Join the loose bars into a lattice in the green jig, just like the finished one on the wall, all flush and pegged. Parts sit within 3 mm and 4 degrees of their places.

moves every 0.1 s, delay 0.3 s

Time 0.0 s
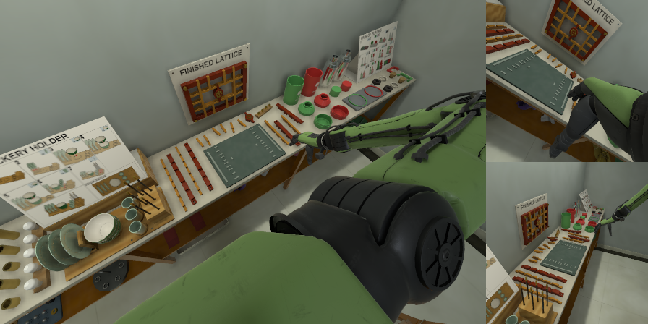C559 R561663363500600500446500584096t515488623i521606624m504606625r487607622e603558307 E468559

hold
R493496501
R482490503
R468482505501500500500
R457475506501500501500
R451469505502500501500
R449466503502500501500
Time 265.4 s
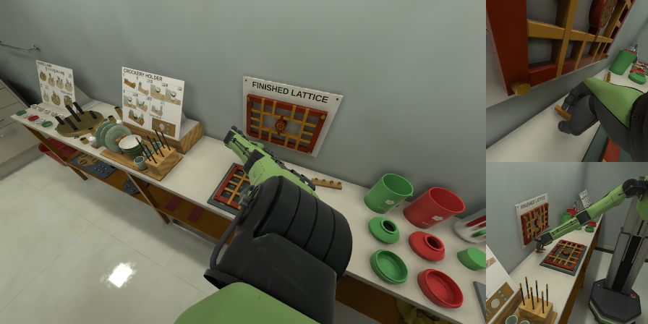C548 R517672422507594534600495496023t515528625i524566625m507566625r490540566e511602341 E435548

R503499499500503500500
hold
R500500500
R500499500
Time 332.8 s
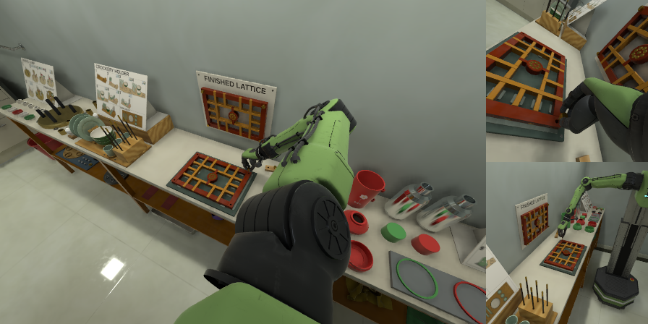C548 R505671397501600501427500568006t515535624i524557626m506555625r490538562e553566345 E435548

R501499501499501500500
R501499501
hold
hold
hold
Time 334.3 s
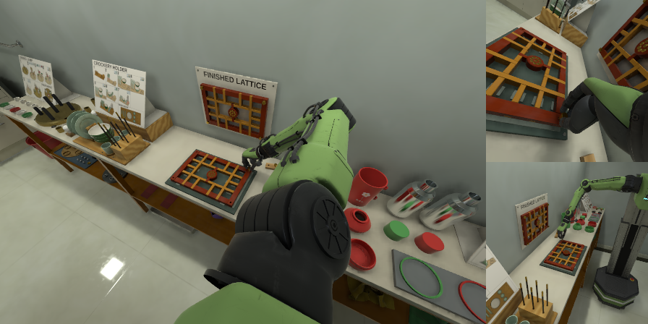C548 R506671397501600500427501568006t515535624i524557626m506555625r490538562e552566346 E435548

R499501500
R499504500
R500508499e500509500
R500510500e500510500
R500507500e500507500
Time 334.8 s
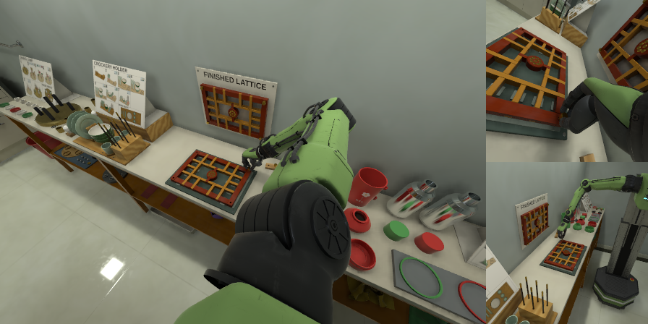C548 R506671397501600500427500568006t515535624i524557626m506555625r490538562e552566346 E435548

hold
hold
hold
Rt501509497i499494498r500499501
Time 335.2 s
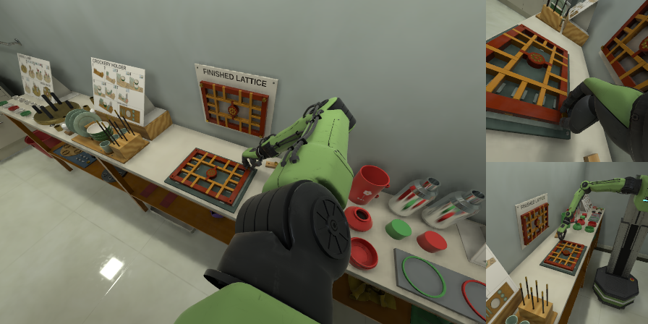C548 R506671397501600500427500568006t515535624i524557626m506555625r490538562e552566346 E435548

Rt500504499i499498499m500499499
Rt500499500i500501500m500501500r500501500
Rt500498500i500502500m500502500r500501499
Rt500497500i500503500m500503500
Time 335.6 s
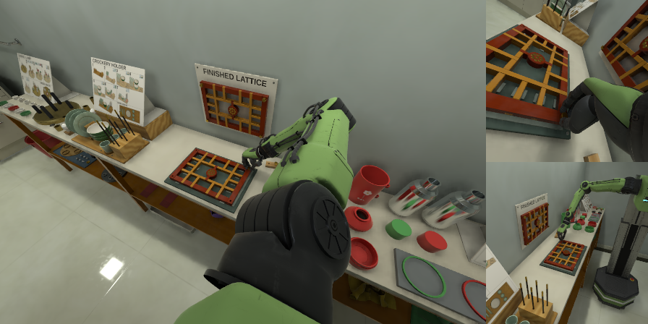C548 R506671397501600500427500568007t515534624i524557626m506555625r490537562e552566346 E435548

Rt500496500i500504500m500504500
Rt500493500i500509500m500510500r500501502
Rt500495501r500501503
Rr500502503
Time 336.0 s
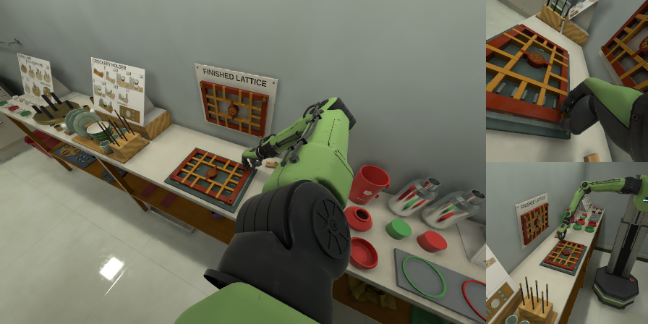C548 R506671397501600500427500568012t515532624i524560626m506558625r490538562e552566346 E435548

Rt500499500i499501500m501502501r500501502
hold
Rr500500501
hold
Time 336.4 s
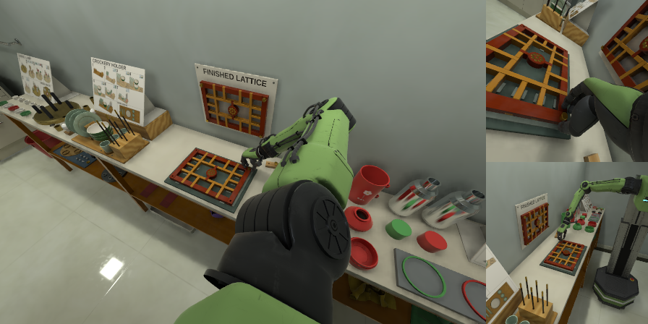C548 R506671397501600500427500568027t515526625i524568626m506567625r490540565e552566346 E435548

hold
R500498500
R500492500e500493500
R500484500e500484500
R500477499e498477501
R500474499e498474502
R500475499e499476501
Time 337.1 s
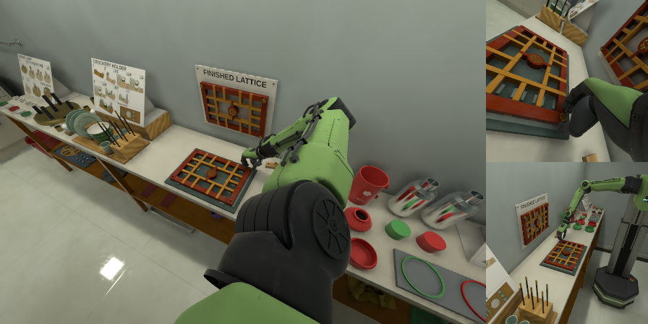C548 R506671397501600500427500568027t515526624i523568626m507567626r490540566e552567346 E435548

R500480499e502481499
R500489499e502490499
hold
hold
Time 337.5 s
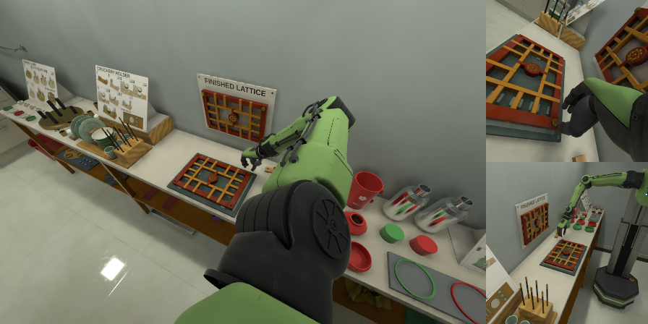C548 R506671397501600500427501568027t515526624i523568626m507567626r490540566e552567346 E435548

hold
hold
R512502504501502499500
R526506509502505498500
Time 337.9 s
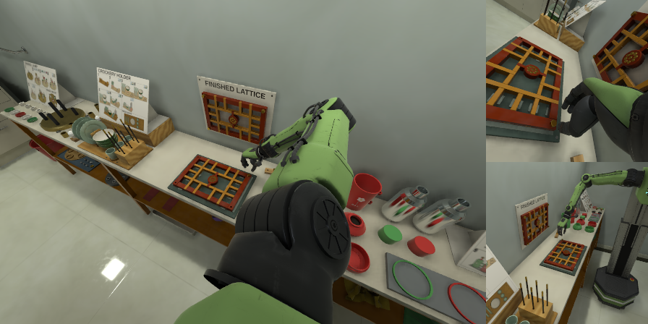C548 R506671397501600500427500568027t515526624i523568626m507567626r490540566e552566346 E435548

R541509514503508497500
R551510517503511496500
R558510517504512495500
R557509515505512495500
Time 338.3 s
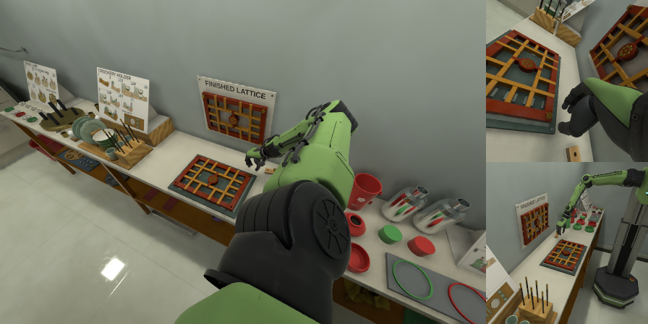C548 R513673400503600502430501572027t515526624i523568626m507567626r490540566e554567345 E435548

R541505510504509496500
R524502506502505497500
R512501503501502498500
R506501501501501499500
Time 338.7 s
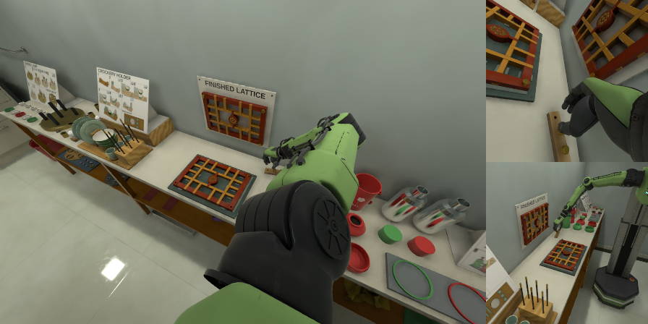C548 R536677407510599506443500582027t515526624i523568626m507567626r490540566e559573340 E435548

R502500500
R501500500
hold
hold
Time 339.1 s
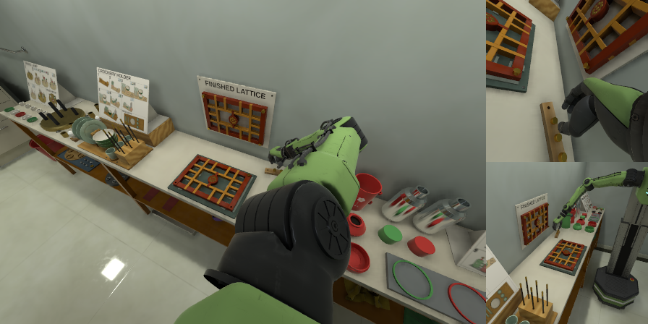C548 R541677408512599507446500584027t515526624i523568626m507567626r490540566e560574339 E435548

hold
R500502500
R500508500e500509500
R500516500e500517500
R500521500e500521500
R499521500e500521500
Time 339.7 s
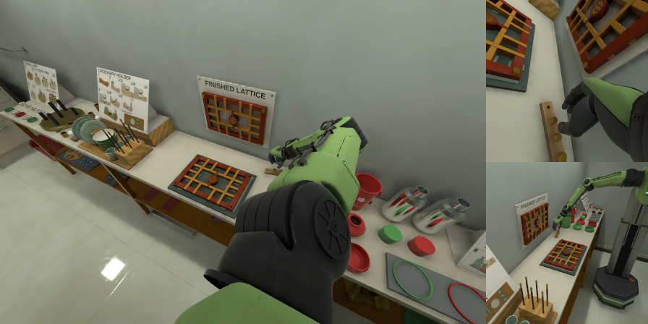C548 R541677408512599507446500584027t515526624i523568626m507567626r490540566e560574339 E435548

R499515500e500515500
hold
hold
hold
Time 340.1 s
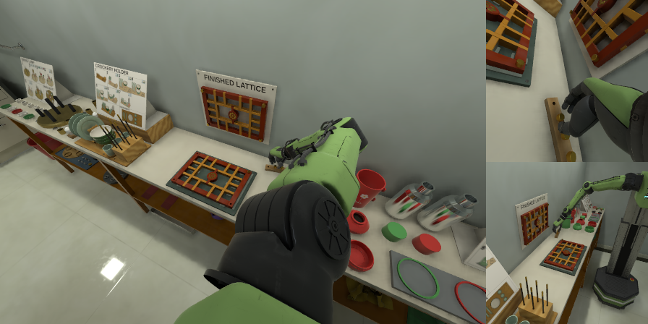C548 R541677408512599507446500584027t515526624i523568626m507567626r490540566e560575338 E435548

hold
R500500500
Rt500504500i500494500m500494500
hold
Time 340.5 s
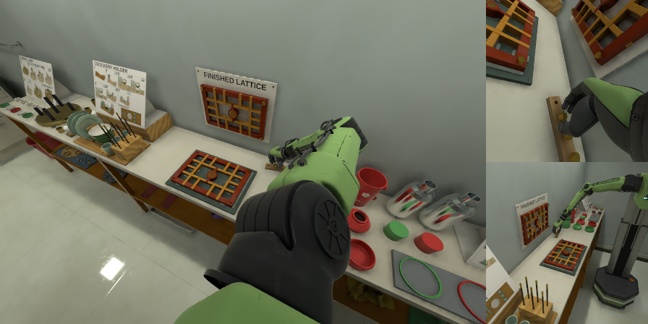C548 R541677408512599508446500584027t515526624i523568626m507567626r490540566e560574339 E435548

Rt500504500i500494499m500494499
Rt500504500i500494499m500494499
Ri500495500m500495500
Rt500504500m500495500
Rt500504500i500496500m500495500
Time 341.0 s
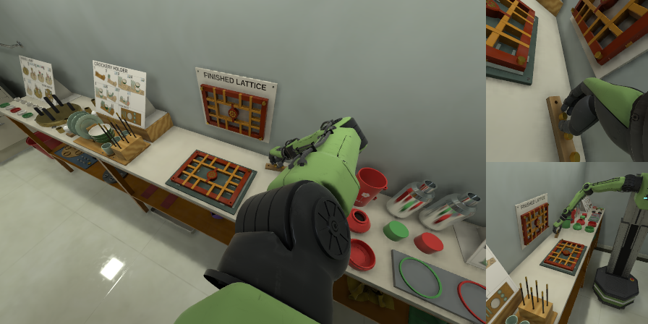C548 R541677408512599508446500584017t515530624i523562625m507562625r490540566e560574338 E435548

Rt500501500i500499500m500499500
Rt500506498i500497499m499498498r500501499
Rt501511496i499496498m499496497r500500497
Rt501513496i499494498m499494497
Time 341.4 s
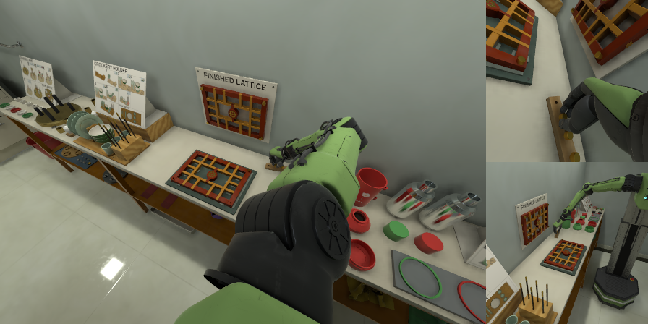C548 R541677408512599508446500584010t515532625i524557626m507556626r490540566e560574339 E435548

Rm500495498r500500497
Ri498493497r500500497
Ri498492497
Rr500500497
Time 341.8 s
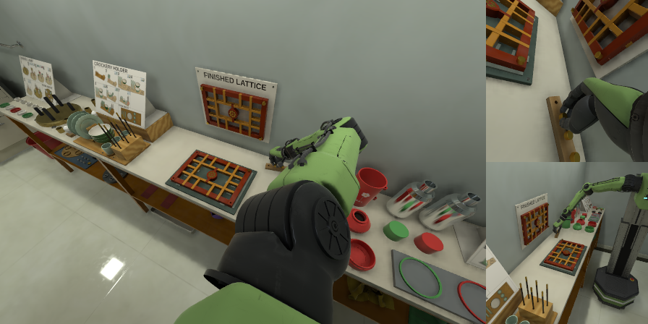C548 R541677408512599507446500584007t515534624i524557625m506555624r490540563e560574338 E435548

Rr500498500
Ri499494498r500499501
hold
Rr500499501
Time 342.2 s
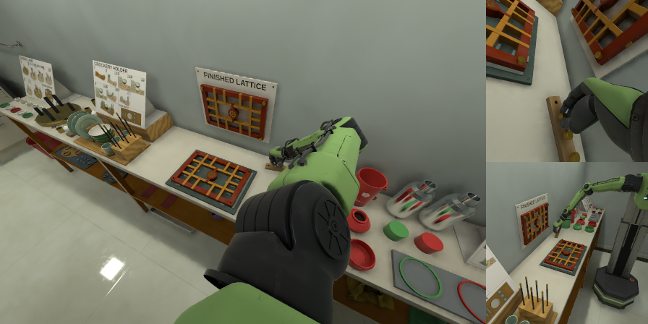C548 R541677408512599508446500584006t515534624i524557625m506555624r490540560e560574338 E435548

hold
Rr500499501
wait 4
R500499500
R500493500e500493500
R500485500e500485500
R500478499e499478501
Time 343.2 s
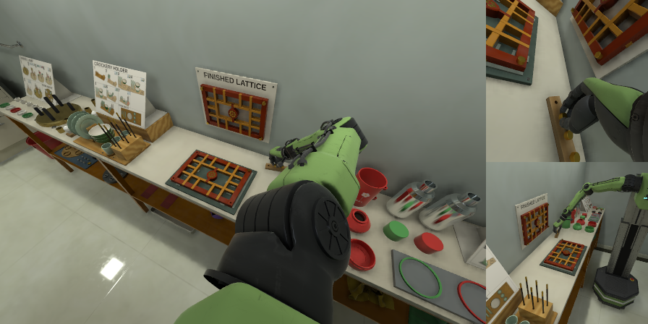C548 R541677408512599508446500584006t515534624i524557625m506555624r490538562e560574338 E435548

R500477498e500477500
R500481499e501481499
R500489499r500499501e501490499
R500497500e500497500
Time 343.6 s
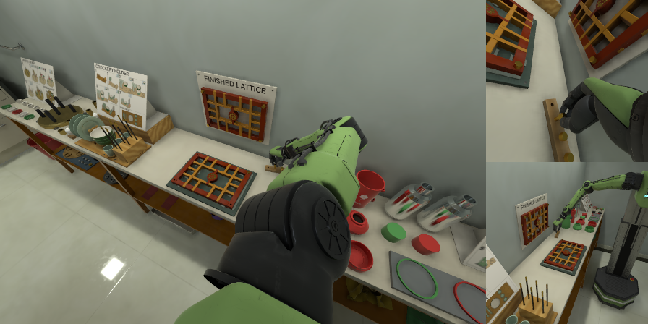C548 R541677408512599507446500584005t515536624i524557625m506554624r490538562e560574339 E435548

Rr500499501
Rr500499501
Rr500499501
Rr500499501
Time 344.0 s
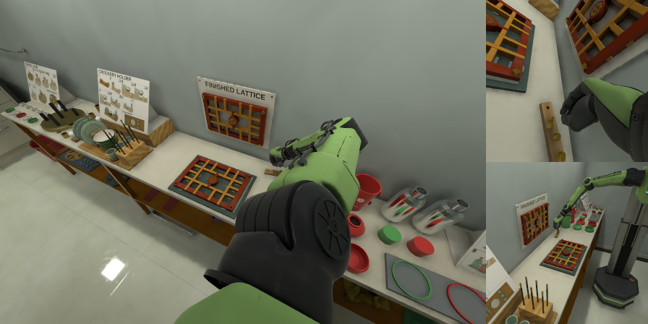C548 R541677408512599507446500584000t516542622i523553624m506552623r490537563e560575338 E435548

R500497500r500499501
R500493500e500493500
R500491500r500499501e500491500
R500493499e500493500
Rr500499501
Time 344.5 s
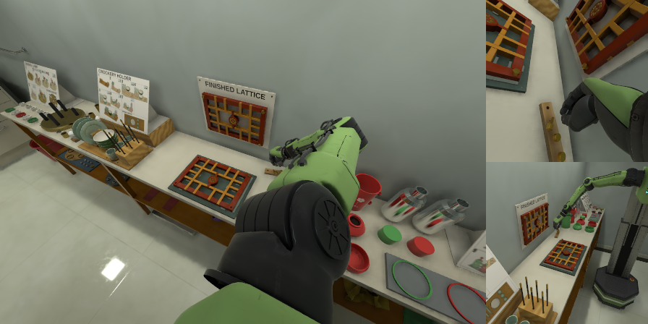C548 R541677408512599507446500584000t516542622i523553624m506552623r490535564e560574339 E435548

hold
Rr500499501
hold
R500500500t500495502i500505501m500506502r500504500
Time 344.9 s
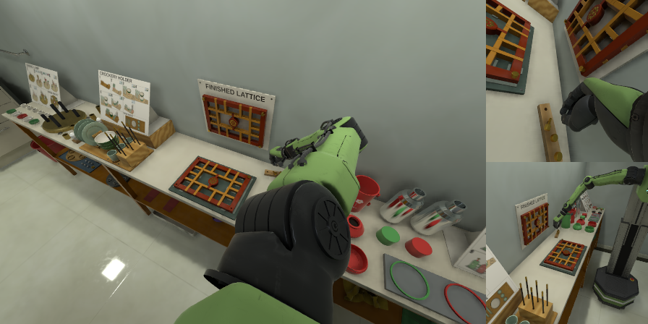C548 R541677408512599507446500584000t516542622i523553624m506552623r490534566e560574339 E435548

R504507494t499483503i501513501m500515502r500505501
R511517486500501501500i501514502m500515502r500505501
R516515489i500510501r500503500
R519504499t500496500i500504500
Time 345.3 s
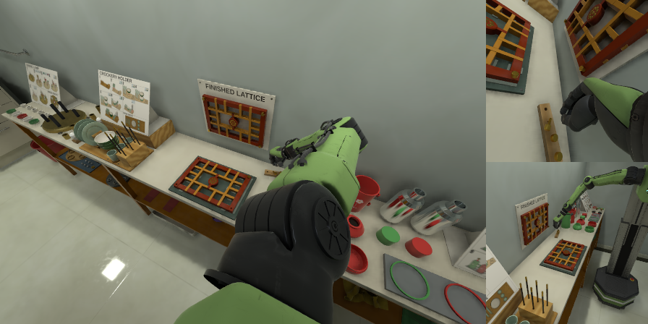C548 R541677408512599508446500584000t516540622i523555624m506555624r490536566e560574338 E435548

R515497505500500499500
R509497504
R504498502
hold
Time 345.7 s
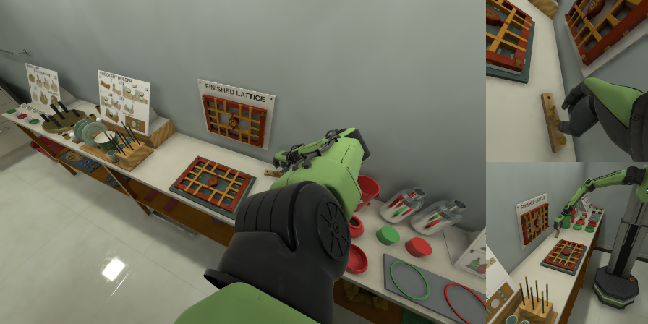C548 R548682405511599507447500585026t515526624i524567625m506568625r490540566e563580335 E435548

hold
R500500500
hold
hold
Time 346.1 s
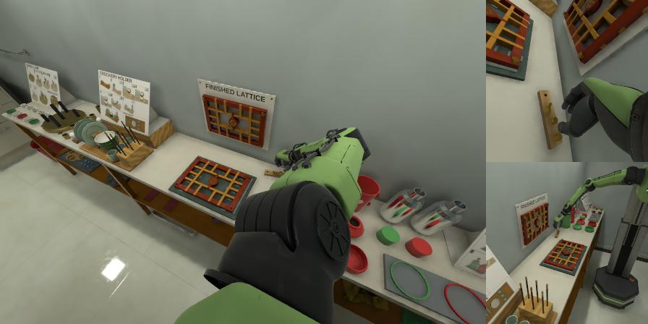C548 R550681406512599507447500585027t515526624i524567625m506568626r490540566e563579335 E435548

R500501500
R500507500e500507500
R500515500e500516499
R500521500e500521499
R500521501e500522500
R500516501e500517500
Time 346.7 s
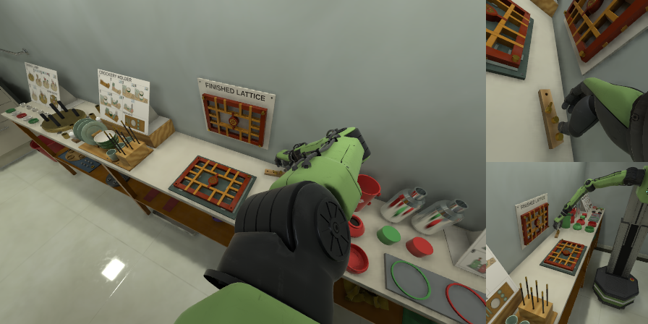C548 R550681406512599507447500585027t515526624i524567625m506568626r490540566e563578335 E435548

R500508500
hold
hold
hold
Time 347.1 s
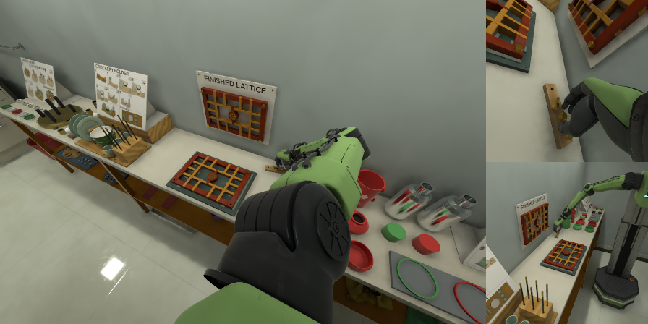C548 R550681406512599507447500585027t515526624i524567625m506568626r490540566e563579335 E435548

R499500500
Rt500503500i500497500m500496500
R500500500500500500500t500505500i500496500m500495500
Ri500496500m500495500
Rt500504500i500495500m500494500
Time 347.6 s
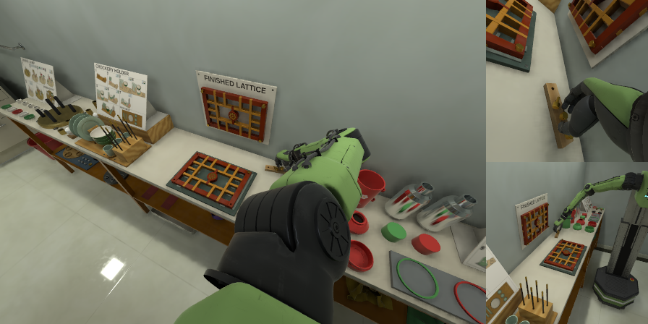C548 R550681406512599507447500585027t515526624i524567625m506568626r490540566e563579335 E435548

Rt500504500i500495500m500495500
Rt500504500i500495500m500494500
Rt500504500i500495500m500494500
Rt500499500i500495500m500494500
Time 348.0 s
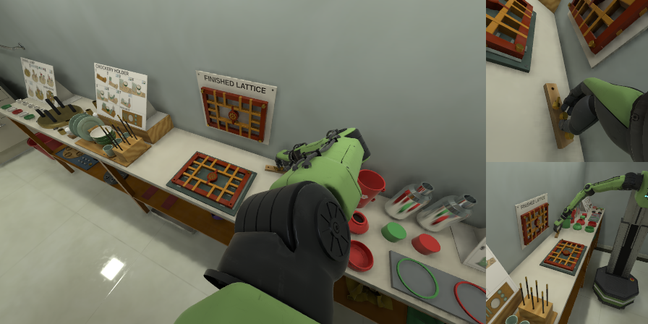C548 R550681406512599507447500585016t515531624i524563625m506562626r490540566e563579335 E435548

Rt500504499i499499500m500499499
Rt501510497i499498499m500498498r500500498
Rt501516495i499496498m500497497r500500497
Rt501513496i499494497m500495497r500500497
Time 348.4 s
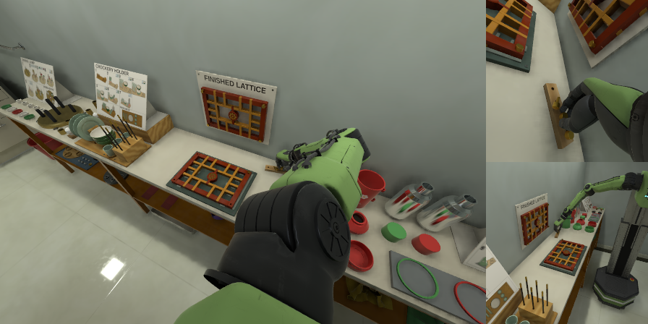C548 R550681406512599507447500585009t515532625i524558626m506555626r490540566e563579335 E435548

Ri498492497m500493497r500500497
Rr500500497
Rr500500497
Rr500498500
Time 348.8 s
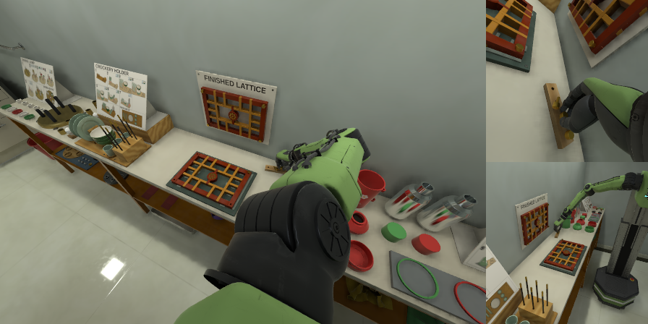C548 R550681406512599507447500585007t515536624i524559626m506556625r490540564e563579334 E435548

Ri499494498m499495498
hold
Rr500499501
Rr500499501
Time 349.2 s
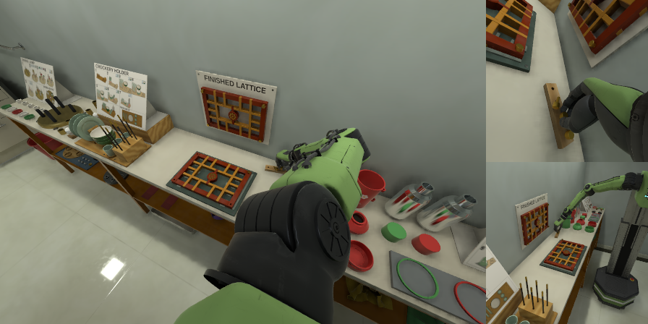C548 R550681406512599507447500585007t515535624i524558625m507556625r490539561e563579334 E435548

Rr500499501
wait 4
R500498500
R500491500e500492500
R499483500e500483500
R499477499e500477500
R500477498e500478500
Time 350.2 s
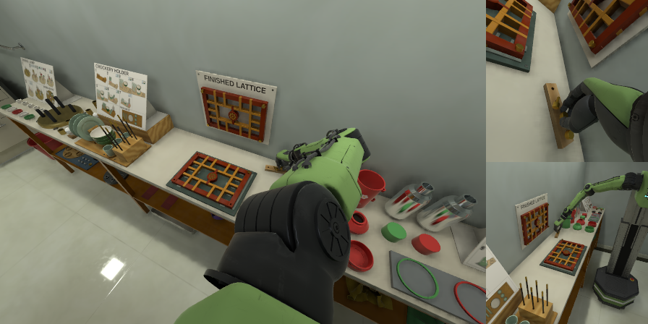C548 R550681406512599507447500585007t515535624i524558625m506556626r490537563e563579335 E435548

R500482499e500483499
R500492499e500492499
R500498500
hold
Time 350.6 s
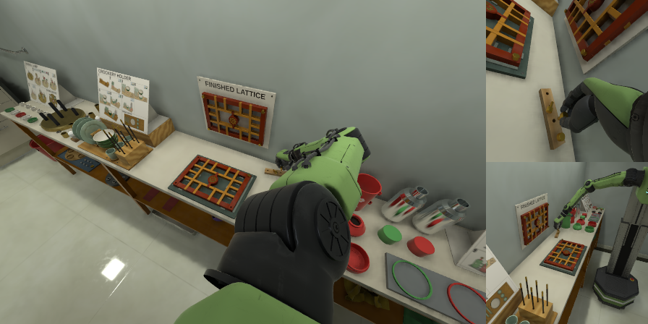C548 R550681406512599507447500585007t515535624i524558625m506556626r490537563e563579335 E435548

hold
hold
R487496497499497500500
R473493494497493500500
